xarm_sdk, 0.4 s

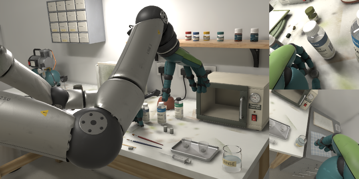R 620 0 321, 0 0 -100, 90 45 0, 96, tips 15 -12 123, 21 106 124, 4 106 125, -13 107 122, -28 104 102. L 588 559 4, 13 3 -99, 16 -99 -1, 14, tips 17 -27 106, 17 -68 108, 6 -43 75, -10 -40 66, -22 -39 59. Camera 385 -725 548, 14 95 -27, 98 -16 -6
right.set_servo_cartesian([620.1, 0.0, 321.2, -180.0, 0.0, 116.5])
right.set_gripper_position(850)
right.move_thumb(14.9, -12.0, 123.1)
right.move_index(21.1, 105.6, 124.2)
right.move_middle(3.9, 106.3, 125.3)
right.move_ring(-12.6, 106.7, 121.6)
right.move_little(-28.2, 104.3, 102.2)
left.set_servo_cartesian([587.5, 558.6, 3.6, -179.3, -7.5, 9.3])
left.set_gripper_position(121)
left.move_thumb(17.1, -26.7, 106.3)
left.move_index(17.3, -67.6, 107.8)
left.move_middle(6.0, -43.2, 74.8)
left.move_ring(-9.9, -40.0, 66.0)
left.move_little(-21.5, -39.0, 59.4)

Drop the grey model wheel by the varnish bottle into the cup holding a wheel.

right.set_servo_cartesian([620.1, -0.1, 321.2, -180.0, -0.1, 116.5])
left.set_servo_cartesian([587.5, 558.6, -1.5, -179.2, -7.6, 9.3])
left.set_gripper_position(78)
left.move_thumb(17.1, -31.7, 106.3)
left.move_index(17.3, -62.6, 107.8)
left.move_middle(6.0, -43.2, 74.9)
left.move_ring(-9.9, -40.1, 66.0)
left.move_little(-21.1, -38.3, 59.4)
